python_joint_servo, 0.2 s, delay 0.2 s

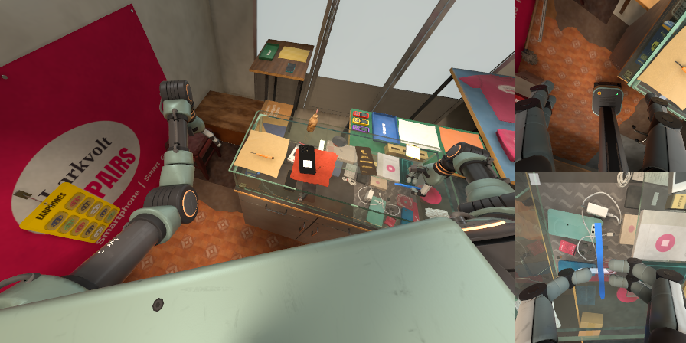R joints 7 61 42 65 -72 -17, 329 -747 331, 2 -1 -100, 90 -44 3, 21, tips 0 -20 129, 12 18 131, -12 18 131. L joints 43 -14 70 -11 -113 95, 608 128 474, 0 0 -100, 0 -100 0, 126, tips 0 75 145, 12 -74 147, -12 -74 147. Torso joints 945. Base. Camera 122 -16 1014, 51 -10 -85, -19 -98 0
right.servo_j([0.127, 1.065, 0.725, 1.135, -1.264, -0.299])
right.gripper.move(0.021)
right.move_thumb(0.000, -0.020, 0.129)
right.move_index(0.012, 0.018, 0.131)
right.move_middle(-0.012, 0.018, 0.131)
left.servo_j([0.755, -0.237, 1.219, -0.188, -1.981, 1.659])
left.gripper.move(0.126)
left.move_thumb(0.000, 0.075, 0.145)
left.move_index(0.012, -0.074, 0.147)
left.move_middle(-0.012, -0.074, 0.147)
torso.move(0.945)
base.move(0.000, 0.000, 0.000)

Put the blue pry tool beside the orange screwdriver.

right.servo_j([0.148, 1.046, 0.698, 1.111, -1.253, -0.312])
right.move_middle(-0.012, 0.018, 0.130)
